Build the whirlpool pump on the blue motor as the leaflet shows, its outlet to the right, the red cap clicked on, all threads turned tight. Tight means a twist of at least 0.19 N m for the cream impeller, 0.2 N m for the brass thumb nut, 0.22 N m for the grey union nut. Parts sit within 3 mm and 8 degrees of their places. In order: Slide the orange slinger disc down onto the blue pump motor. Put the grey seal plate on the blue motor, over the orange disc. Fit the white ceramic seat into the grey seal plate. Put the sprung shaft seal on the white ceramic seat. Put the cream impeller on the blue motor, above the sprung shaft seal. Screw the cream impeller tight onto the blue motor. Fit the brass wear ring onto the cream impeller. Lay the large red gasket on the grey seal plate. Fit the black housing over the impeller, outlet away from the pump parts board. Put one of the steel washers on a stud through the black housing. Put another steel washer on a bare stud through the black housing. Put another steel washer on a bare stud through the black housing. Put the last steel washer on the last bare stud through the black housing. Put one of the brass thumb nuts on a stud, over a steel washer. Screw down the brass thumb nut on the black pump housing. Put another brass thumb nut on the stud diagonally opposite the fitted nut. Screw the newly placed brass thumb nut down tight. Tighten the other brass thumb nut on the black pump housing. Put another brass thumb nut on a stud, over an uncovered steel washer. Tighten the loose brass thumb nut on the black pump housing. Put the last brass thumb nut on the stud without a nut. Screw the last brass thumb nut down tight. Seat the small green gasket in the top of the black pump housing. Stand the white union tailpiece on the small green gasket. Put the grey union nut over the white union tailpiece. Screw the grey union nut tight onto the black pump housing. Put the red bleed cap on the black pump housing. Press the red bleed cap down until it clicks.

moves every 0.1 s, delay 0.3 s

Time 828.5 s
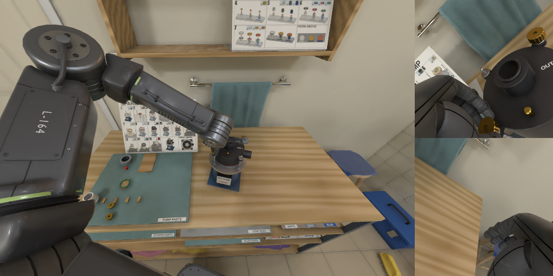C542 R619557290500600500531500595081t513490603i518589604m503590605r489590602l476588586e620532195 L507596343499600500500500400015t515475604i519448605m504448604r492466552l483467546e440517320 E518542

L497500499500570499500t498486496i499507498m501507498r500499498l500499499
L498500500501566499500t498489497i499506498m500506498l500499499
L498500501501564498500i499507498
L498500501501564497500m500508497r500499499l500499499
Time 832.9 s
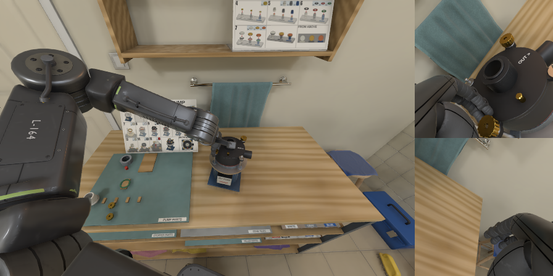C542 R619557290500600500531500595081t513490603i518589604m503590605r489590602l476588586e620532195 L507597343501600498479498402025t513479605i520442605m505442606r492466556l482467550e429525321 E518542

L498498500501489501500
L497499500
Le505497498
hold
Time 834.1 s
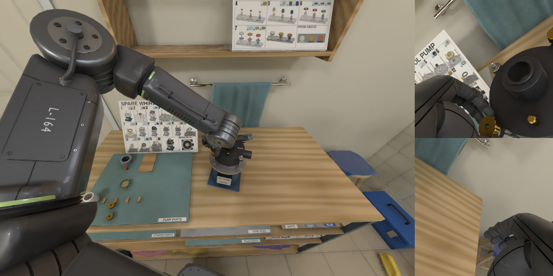C542 R619557290500600500531500595081t513490603i518589604m503590605r489590602l476588586e620532195 L507596343500600500526500404021t513478605i520444605m505444605r492466556l482467550e448513318 E518542

L499499500500504500500t505463481i497519493m499519491r500500497
L499499500500514500500t505465482m500516492l501500498
L499499500500526500500t505467484i498517494r500500498l501500498
L499499500500538500500t504470486i499516494m499514493r500500498e462512502
L499499500500546500500t503474489i499513496m498512495r500500498l500500498e448525505
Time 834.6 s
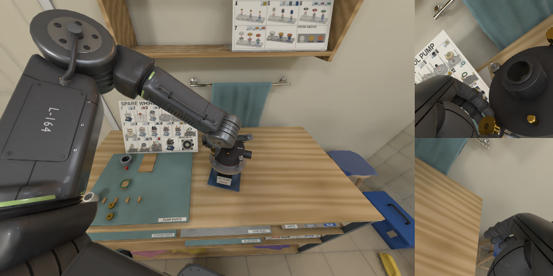C542 R619557290500600500531500595081t513490603i518589604m503590605r489590602l476588586e620532195 L507596343500600500525500403016t512475604i519446605m505447605r492466553l482467548e448513318 E518542

L500500499500550499500t503479492i498510497m498509496r500500498l500500498e442534505
L499500499501552499500t503484495i498507498m499507498r500500498e442537502
L498499500501552499500t502488496i499506498m500505498r500500498l500500498
L498499499501553499500t502490497i499505499m500504499r499499498l500499498
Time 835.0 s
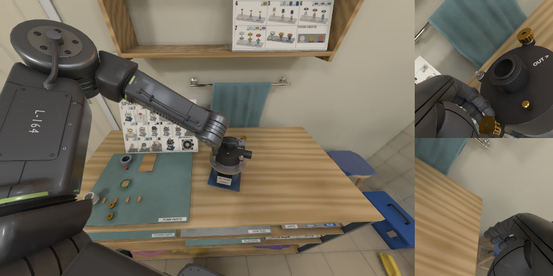C542 R619557290500600500531500595081t513490603i518589604m503590605r489590602l476588586e620532195 L507596343499600499486499401016t512475604i520446605m505447605r492466551l483467546e439515319 E518542

L499500499500553500500e466523495
L499500499500553499500t500486496i499508498m500506498
L499500500500552499500t501480493i498512496m500510496r500499499l500499500
L499500500500552499500t501478492
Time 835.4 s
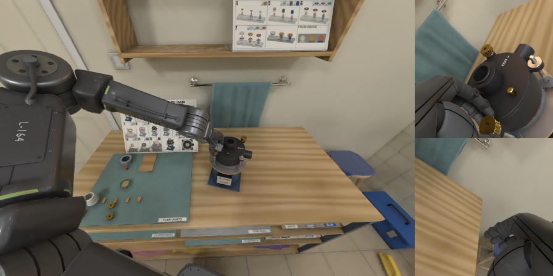C542 R619557290500600500531500595081t513490603i518589604m503590605r489590602l476588586e620532195 L507596343499600500436499423018t514476604i520445605m505446605r492466549l482467544e423525319 E518542

L499500500500552499500r500499499
L499499500500553499500m500510496r500499499l500499499
L499499499500553498500t501480493
L499499499499554498500
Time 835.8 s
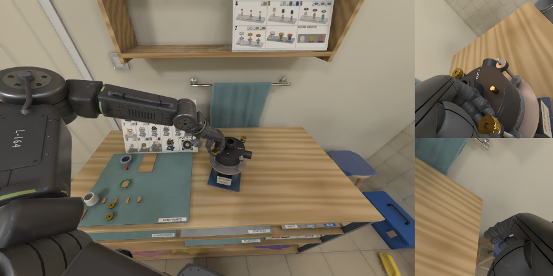C542 R619557290500600500531500595081t513490603i518589604m503590605r489590602l476588586e620532195 L507597343498600500405498468016t513475604i520446605m505447605r492465548l482466543e416531318 E518542

L500499499499554499500t500481493m500509496e526523516
L500499498499554499500t500483494i498511497m500508497e532515516
L499499498499553500500t499483494i498510497
L499499498499549500500t499484495e538507514
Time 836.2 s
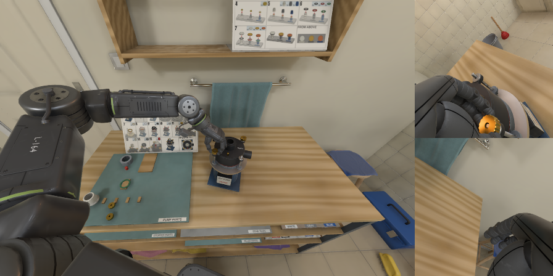C542 R619557290500600500531500595081t513490603i518589604m503590605r489590602l476588586e620532195 L507597344499600501403499523016t514475604i520445605m505447605r492464547l482465542e417540321 E518542

L499499498499535500500
Lt499485495m500507497
Lt499485495i498509497
Lt499488496i499507498m500505498
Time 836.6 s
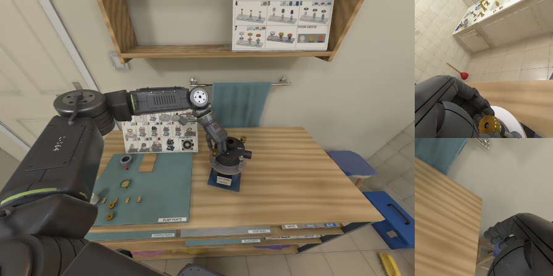C542 R619557290500600500531500595081t513490603i518589604m503590605r489590602l476588586e620532195 L507597343500600500428500570017t514475604i520445605m505446605r492464547l482465542e427545326 E518542

Lt499490497i499506498m501504498
Lt499489497i499507498m501505498
Lt499492498i499504499m500503499
Lt500498500i500501500m500501500
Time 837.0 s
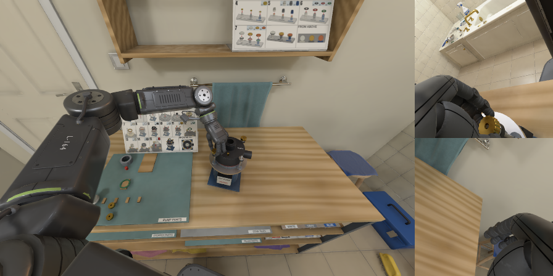C542 R619557290500600500531500595081t513490603i518589604m503590605r489590602l476588586e620532195 L507596343500600500437500577017t513476604i520446605m504447605r492464547l482465542e431545327 E518542

Lt501500500i500499500m499499500
Lt500501500i500499500m500499500
Lt500501500i500498500m500498500
Lt500502500i500497500m500497500
hold
Li500499500
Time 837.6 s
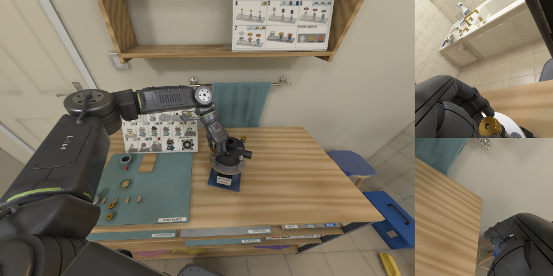C542 R619557290500600500531500595081t513490603i518589604m503590605r489590602l476588586e620532195 L507596343500600500437500577021t513478605i520444606m505445605r492464547l482465542e431545327 E518542

Lr500500502l500501503
Lr500501503l500501502
L499500499500496500500m501500500r500502506l501502505
L499500499500484500500t499500500l500501502
L499500500501469500500r500500503l501502503e477494492
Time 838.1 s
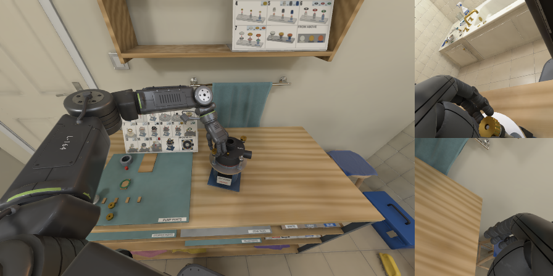C542 R619557290500600500531500595081t513490603i518589604m503590605r489590602l476588586e620532195 L507596343500600500437500577025t513479605i520442606m504442605r492464548l482465544e431545327 E518542

L498500500501454500500r500500503l500501502
L498499499501443500500r500500502e464481483
L499499499500437499500
L499498499500435498500r500500501l500500501e476465481
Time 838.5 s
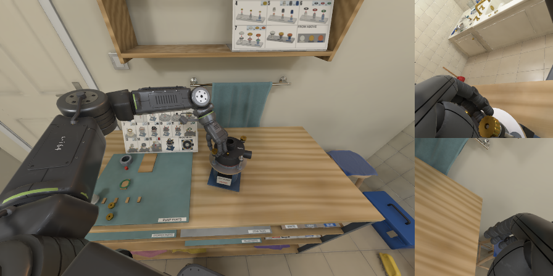C542 R619557290500600500531500595081t513490603i518589604m503590605r489590602l476588586e620532195 L507597343499600500424499565025t512479605i520442606m505442605r492466553l482467547e428545326 E518542

L500498499500436498500
L500497498500440497500i499500500
L500497498500457497500l500500501e502469490
L500497498501475497500
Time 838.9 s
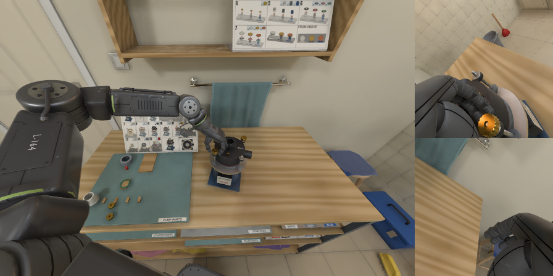C542 R619557290500600500531500595081t513490603i518589604m503590605r489590602l476588586e620532195 L507597344498600500400498505025t512479605i521442606m505442605r492466555l482468549e418538321 E518542

hold
L499499499
L499500499500499500500
hold
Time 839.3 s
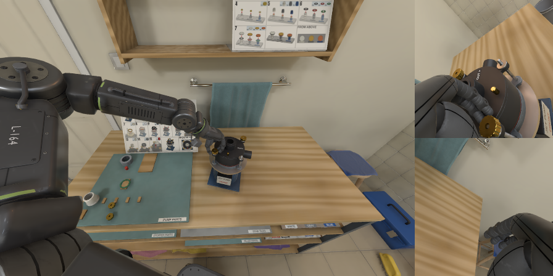C542 R619557290500600500531500595081t513490603i518589604m503590605r489590602l476588586e620532195 L507596344500600500408500461025t512479605i520442606m505442605r492466555l482468550e417527317 E518542

Lt500496500i500504500m500503500
Lt501495499i500503499m500502499
Lt502483495i499509498m500508497r500500499l501499499
Lt503471488i499513495m499513494r500500497l501500498
L499499500500502500500t503473489
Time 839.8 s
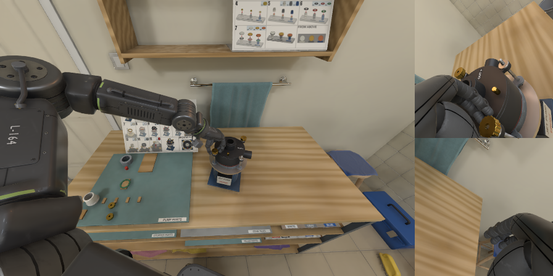C542 R619557290500600500531500595081t513490603i518589604m503590605r489590602l476588586e620532195 L507596343500600500409500459022t512478605i520444606m505443605r492466555l482468550e418526317 E518542

L500499500500511500500t503473489i498513496m499512495l501500498e495514503
L500499500500523500500t503470486i498514495m500514494r500500498l501500498
L499499500500536500500t503467483i497515494m500515493r500500498
L499499500500545500500i498515494m500514494r500500498l500500498
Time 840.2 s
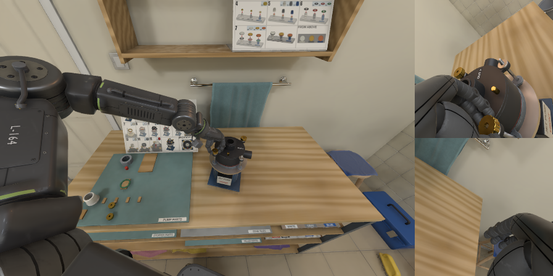C542 R619557290500600500531500595081t513490603i518589604m503590605r489590602l476588586e620532195 L507597343500600500408500460016t513475604i520446605m505446604r492466553l482468548e418527317 E518542

L499499499500550499500t501470486i498514495m499513494r500500498l500500498
L500499499500552499500t500473488i498514495m499512495r500500498
L500499499499552499500t499475489i498512495m499511495r500500498l500499498
L500499499499553499500t499478491i498511496m499510496r500499498e531516516
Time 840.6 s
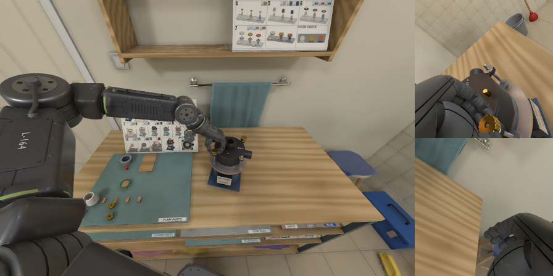C542 R619557290500600500531500595081t513490603i518589604m503590605r489590602l476588586e620532195 L507597344499600500400499494016t515474604i520446605m506446604r492466551l483467546e416534319 E518542

L500499499499553499500t498480492i499510496m499509496
L500499498499550499500i499510497l500499499e538506514
L500499498499537499500t498479492i499511497r499499499
Lt498476490i498513496m500511495
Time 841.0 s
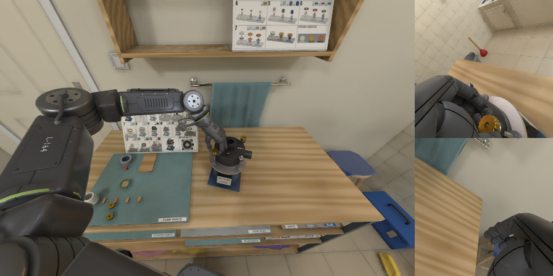C542 R619557290500600500531500595081t513490603i518589604m503590605r489590602l476588586e620532195 L507597344499600500412499547016t515474604i520445605m505446604r492466548l482466544e421543323 E518542

L500499498500510500500t499473489m500512495l500499500
Lr500499499
L499499498500502500500t498474489m500511495
hold
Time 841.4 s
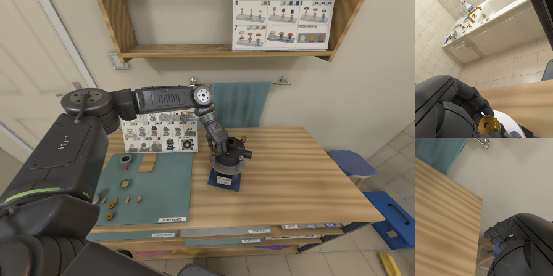C542 R619557290500600500531500595081t513490603i518589604m503590605r489590602l476588586e620532195 L507596343500600500435500576016t514475604i520446605m504446604r491465547l482466543e430544326 E518542

Lt498475490i499512496
Lt498481493i499509497m500508497
L500499499t499493498i500503499m500503499
Lt501500500i500499500m500499500
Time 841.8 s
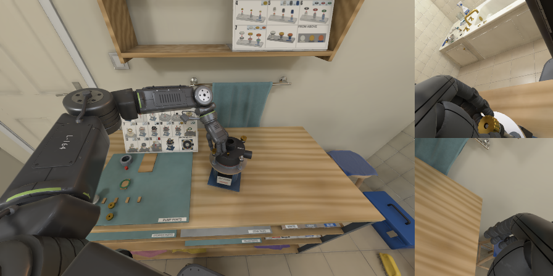C542 R619557290500600500531500595081t513490603i518589604m503590605r489590602l476588586e620532195 L507596343500600500436500577016t514475604i519446605m504446604r492464547l482465543e431544327 E518542

Lt500501500i500498500m500499500
Lt500501500i500498500m500498500
L499499499t500501500i499498500m500498500
L499499499500498500500
L499499499500487500500t500500499i499500500m500500499
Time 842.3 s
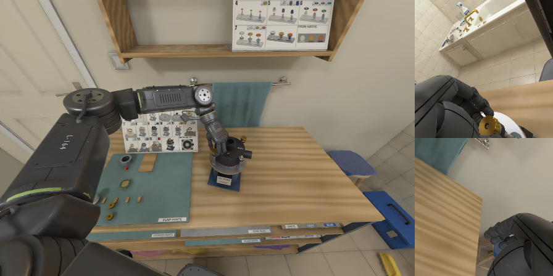C542 R619557290500600500531500595081t513490603i518589604m503590605r489590602l476588586e620532195 L507596343500600500437500577021t514478605i520444605m504445604r492464547l482465543e431544327 E518542

L499500499501472500500i500501500m500501500
L498500499501456500500e469488488
L498499499501445500500
L498499499500438499500
L499499499500435499500e474468481
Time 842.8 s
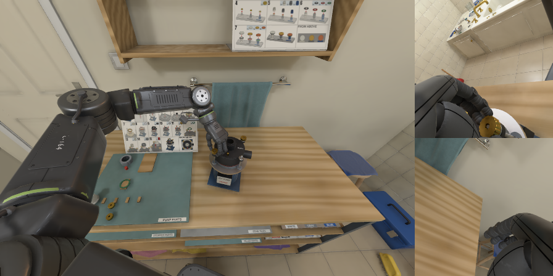C542 R619557290500600500531500595081t513490603i518589604m503590605r489590602l476588586e620532195 L507596343499600500425499566022t514479604i519444605m504444604r492464547l482465543e429544326 E518542

L499498499500436498500
L499498499500439498500
L499497498500453497500
L500497498500471497500
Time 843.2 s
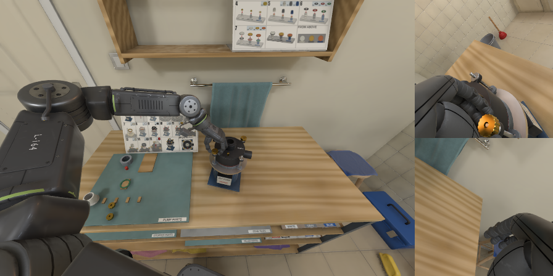C542 R619557290500600500531500595081t513490603i518589604m503590605r489590602l476588586e620532195 L507597344498600500400498508022t514478604i519443605m504444605r492464547l482465543e419538321 E518542

hold
hold
Lt500500501
L499500499
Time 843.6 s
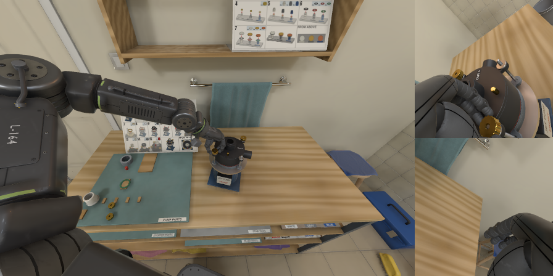C542 R619557290500600500531500595081t513490603i518589604m503590605r489590602l476588586e620532195 L507596344500600500408500461022t514478604i519444605m504444605r492464547l482465543e418526317 E518542

hold
Lt498499500i501500500m501500500r500501504l500502503
Lt499496500i501502501m501501501r500502509l500502507
Lt500483495i500507498m501506498r500502507l501502505
Lt503470487i498514495m500513494r500500502l501500501
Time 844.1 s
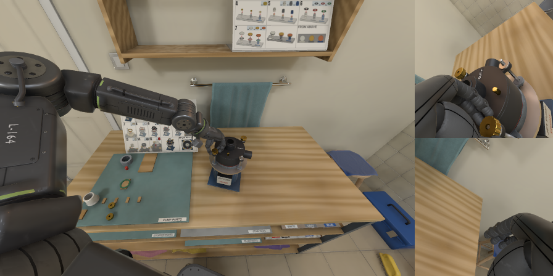C542 R619557290500600500531500595081t513490603i518589604m503590605r489590602l476588586e620532195 L507596343500600500409500459022t514479605i519444605m504444605r492464547l482465543e418525317 E518542

Lt503468485i498515494m499514493r500500498
L500499500500508501500t504469485e497511503
L500499499500520501500t505466482i497517493m499515493r500500498l500500498
L500499500500532501500t505468483m500514493r500500498
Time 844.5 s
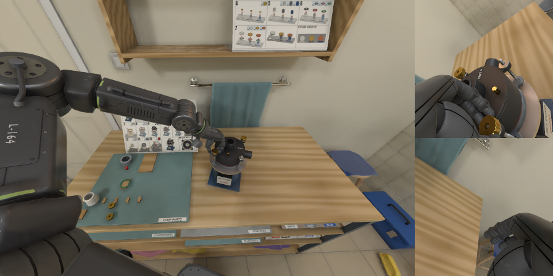C542 R619557290500600500531500595081t513490603i518589604m503590605r489590602l476588586e620532195 L507597343500600500409500459017t513475604i520446605m505446604r492466554l482467548e418525317 E518542

L500499500500542500500t504470485i497516494m501512494r500500498l500500498
L500499499500548499500t502472487i499516494m501510495r500500498
L500499498500552498500t499474488i499515494m500509496r500500498l500499498
L500499497499553498500t498475489i499515495m500508497r500499498
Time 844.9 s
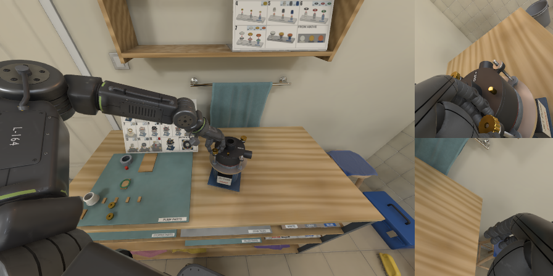C542 R619557290500600500531500595081t513490603i518589604m503590605r489590602l476588586e620532195 L507596344499600500404499473015t514474604i519445605m504448604r492466551l482467546e417529318 E518542

L500499498499553498500t497477490i498513496e527522516
L500499498499552499500t496478491m501507497r500499499l500499499
L500499498500552499500t495479492i498512496r500499499e539506515
L499499497500541499500t495478491i498513496
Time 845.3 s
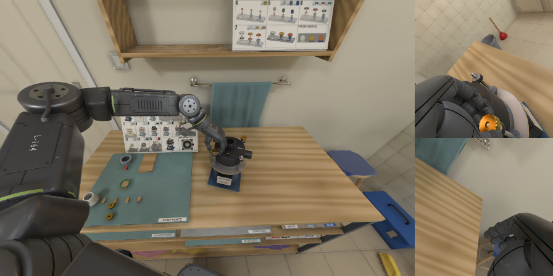C542 R619557290500600500531500595081t513490603i518589604m503590605r489590602l476588586e620532195 L507596344499600500403499524015t517474604i520445605m504448604r492466549l482466544e419540321 E518542

L499499497500527500500
L499499497500513500500r499499499
Lt495476490i498513496m500508497
L498499498500499500500
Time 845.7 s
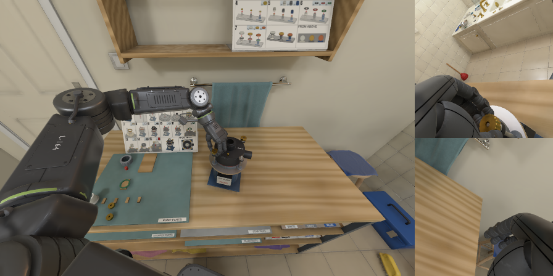C542 R619557290500600500531500595081t513490603i518589604m503590605r489590602l476588586e620532194 L507597343500600500428500570016t517474604i520445605m505448604r492465548l482465543e428544326 E518542

hold
Lt494476490
hold
hold
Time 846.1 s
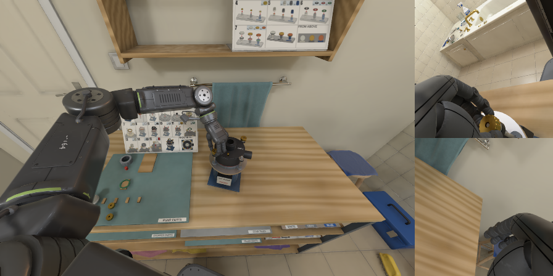C542 R619557290500600500531500595081t513490603i518589604m503590605r489590602l476588586e620532194 L507597343500600499436501577015t517474604i520445605m504448604r491464547l482465543e431544326 E518542

Lt494478490i498512496
Lt496484494i499509497m501506497
Lt498495498i500503499m500502499
Lt500501500i500499500m500499500
